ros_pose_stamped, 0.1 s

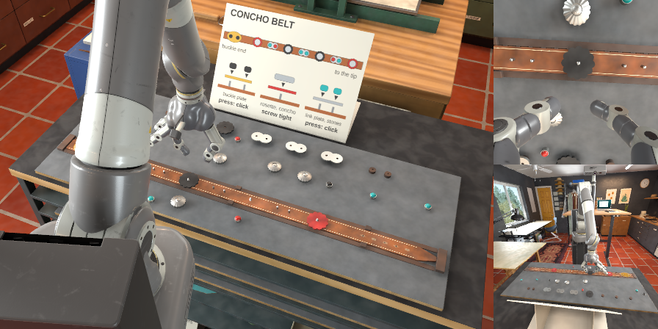R 522 -44 80, 0 0 -100, 30 95 0, 37, tips 0 -32 176, 30 123 159, 0 29 178, -30 125 157. Base. Camera -344 -231 958, 69 5 -73, 7 -100 1
pose: {position: {x: 0.5220, y: -0.0436, z: 0.0798}, orientation: {x: -0.152, y: -0.988, z: 0.001, w: 0.000}}
gripper: {position: 0.0369}
thumb: {thumb_x: 0.0000, thumb_y: -0.0315, thumb_z: 0.1758}
index: {index_x: 0.0303, index_y: 0.1227, index_z: 0.1588}
middle: {middle_x: 0.0000, middle_y: 0.0286, middle_z: 0.1777}
ring: {ring_x: -0.0303, ring_y: 0.1248, ring_z: 0.1567}
base: {forward: 0.0000, left: 0.0000, turn_left: 0.000}

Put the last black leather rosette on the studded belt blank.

pose: {position: {x: 0.5757, y: -0.0642, z: 0.0827}, orientation: {x: -0.152, y: -0.988, z: 0.001, w: 0.000}}
gripper: {position: 0.0377}
thumb: {thumb_x: 0.0000, thumb_y: -0.0316, thumb_z: 0.1757}
index: {index_x: 0.0303, index_y: 0.1248, index_z: 0.1569}
middle: {middle_x: 0.0000, middle_y: 0.0280, middle_z: 0.1778}
ring: {ring_x: -0.0303, ring_y: 0.1251, ring_z: 0.1564}
